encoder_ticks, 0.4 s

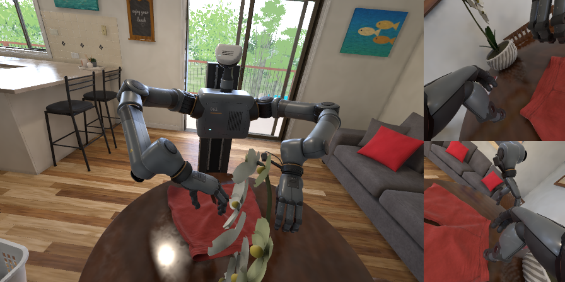R joints 98 67 -113 79 -14 53 93, 611 -134 889, 3 16 -99, 15 98 16, 52, tips 17 13 124, 27 82 125, 6 82 125, -16 83 121. L joints 87 63 -81 91 -109 41 -142, 663 79 876, 21 -7 -98, -91 35 -22, 55, tips 17 -11 123, 27 -83 124, 6 -83 125, -16 -83 121. Torso joints 493. Camera 1040 -213 1327, -88 15 -45, 12 99 9
3168,2812,764,2950,1892,2652,3111,52,17,13,124,27,82,125,6,82,125,-16,83,121,3033,2769,1123,3085,811,2510,436,55,17,-11,123,27,-83,124,6,-83,125,-16,-83,121,493

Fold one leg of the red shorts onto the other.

3190,2845,762,3060,1854,2616,3139,51,17,13,124,27,80,125,6,80,125,-16,81,121,3004,2828,1113,3169,700,2393,486,51,17,-12,123,27,-81,124,6,-82,125,-16,-82,121,493
